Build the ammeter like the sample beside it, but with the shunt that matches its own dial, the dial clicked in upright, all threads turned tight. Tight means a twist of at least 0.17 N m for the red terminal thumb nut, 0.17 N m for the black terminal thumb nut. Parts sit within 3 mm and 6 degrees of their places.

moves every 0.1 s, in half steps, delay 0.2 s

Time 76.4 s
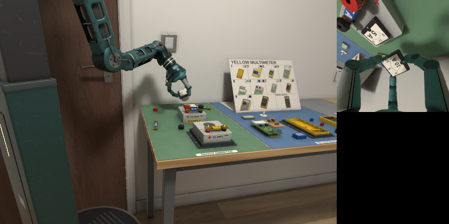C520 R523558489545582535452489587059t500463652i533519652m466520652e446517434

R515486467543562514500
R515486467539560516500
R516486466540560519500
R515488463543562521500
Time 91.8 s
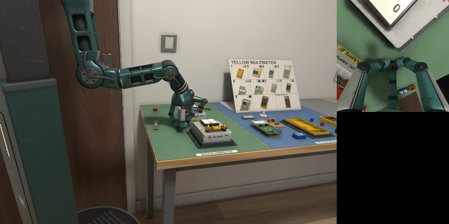C520 R518582438500600500413500450019t500483652i515509652m484509652e437528418

hold
R500492500
R500482500
R501470498503498495500
R504464497503494486500
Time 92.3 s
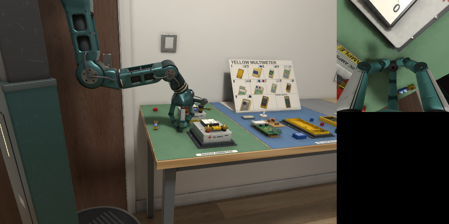C520 R517581438500600500413500450019t500483652i515509652m484509652e437528418

R506464494506488472500
R509466491506482458500
R513468489505480453500
R519470485500480453500
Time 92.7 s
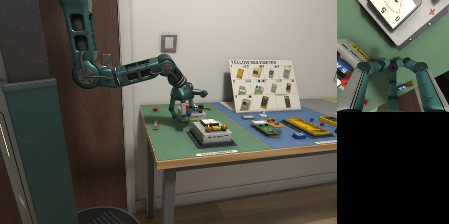C520 R519574437515599504418514445019t500483652i515509652m484509652e429528417

R533466477494474460500
R548462469484468471500
R567462459475460480500
R578468451467454489500
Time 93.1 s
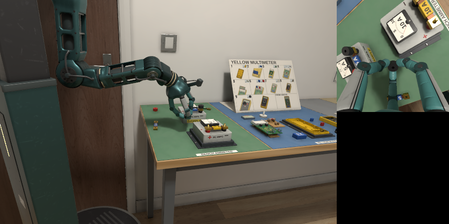C520 R525566434544590508437536431019t500483652i515509652m484509652e425528418

R581476446463450494500
R577484444462450498500
R568492448469454515500
R557498456475458534500
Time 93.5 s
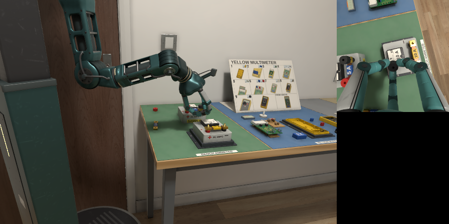C520 R539561425549587503463524410019t500483652i515509652m484509652e440528416

R546502465482464547500
R535502473491470552500
R526500482495476547500
R516502488498480538500
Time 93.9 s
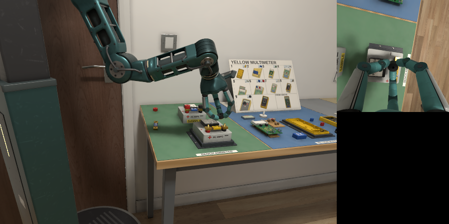C520 R552560415530595500492502400019t500483652i515509652m484509652e469519410

R506502494500486525500
R500500496499492515500
R498500499499496506500
hold
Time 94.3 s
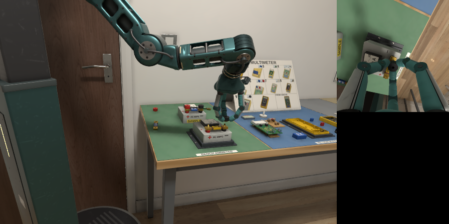C520 R555561412503600500507500400019t500483652i515509652m484509652e489505407

hold
hold
R500502500
R502508501
R501510503
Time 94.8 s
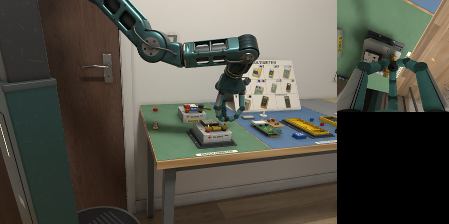C520 R555561412500600500509500400019t500483652i515509652m484509652e491503406

R501510503
R501510503
R500508500
R500508500
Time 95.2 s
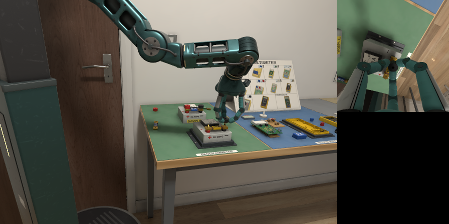C520 R555563412500600500508500400019t500483652i515509652m484509652e491503407

R500508500i484492492
R500508500i484492492
R500506500i484492491
Rt500511495i484492492
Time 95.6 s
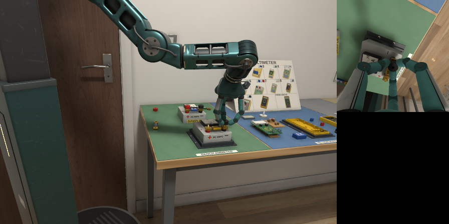C520 R555565412500600500508500400019t500483652i515509652m484509652e491503407

Ri484492492
Ri484492491
Ri485493492m515491492
R500504500500530500500i485493492
R500504500500572500500t500510495i486493492m514492492
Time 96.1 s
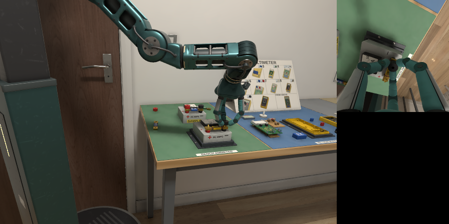C520 R555565412500600500508500400019t500483652i515509652m484509652e491503407

R498504499500598500500i486494493m514492493
R498504499502606501500t500510496i487494493
R498504499502608501500i487494493
R497504501500608500500t500509496i488495494m512493494
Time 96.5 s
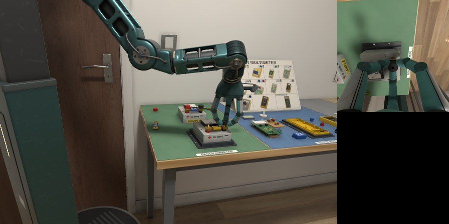C520 R555565412500600500449500414019t500483652i515509652m484510652e481512409

R497504501500606500500t500504498i494498497m506497497
R497504501500604500500t500500499i499500500m499500500
R499504502498576499500t500499500i501500500
Rt500498500i501501500m499501500
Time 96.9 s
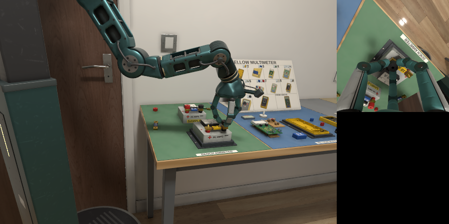C520 R555565412499600501406500465020t500482652i516509652m483510652e475516412

R499504502500476500500t500498500i502501500m498501500
R498502499500426500500t500497500i502501500m497502500
R499500497500398500500m499501500
R501500498500390500500t500498500
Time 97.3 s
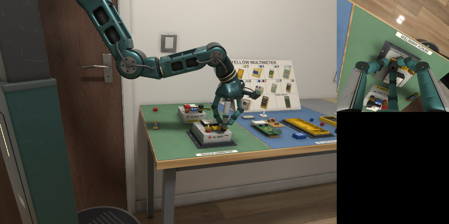C520 R555566412499600500404499472025t500480652i518510652m481511652e473518414

R503500499500390500500i501501500
R503500499500390500500t500499500m499500500
R502500501501390498500t500499500i501501500
R502498501503390499500t500500501i499500500
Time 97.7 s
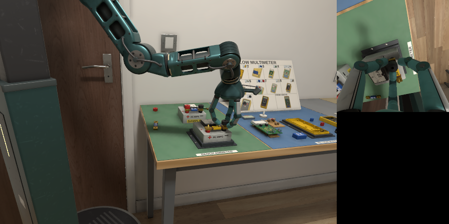C520 R555566412499600499452499412028t500478652i519511652m480511652e480513409

R501498498500390500500t500504500i496498500m503498500
R501498498500392500500
R499500502500422500500t500505500i496498500
R499500502499466502500t500499500i496498500m503498500
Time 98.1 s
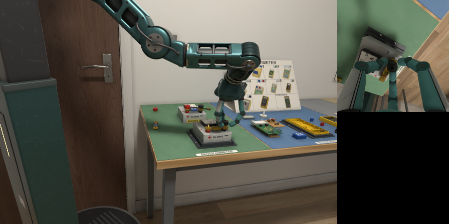C520 R555566412500600500531499405026t500479653i518510652m481511652e494501406

R500500500499524502500t500499500i496498500m503498500
R501500498500576500500t500503499i497498499m502499499
R498502499500604500500t500508497i493496496m507496496
R497500501500610500500t500512495i489494493m511494494
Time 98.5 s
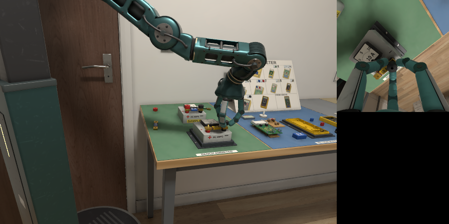C520 R555566412500600499540499408022t500479653i515509653m483510653e500494407

R497500501501610498500t500513494i487493492m512493493
R499500502501610498500t500512495i488493493m512493494
R499498502501612498500
R499498502501612498500t500510496i489494494m511494495
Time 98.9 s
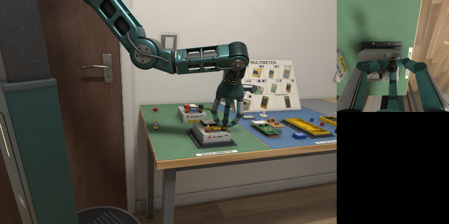C520 R555566412499600500453499412019t500481652i514508652m484509651e482511408

R499498502500610500500t500505498i495497498m505497498
R501498503498608499500t500500499i501500500m499500500
R501498503499578497500t500499500
Rt500498500i501501500m499501500
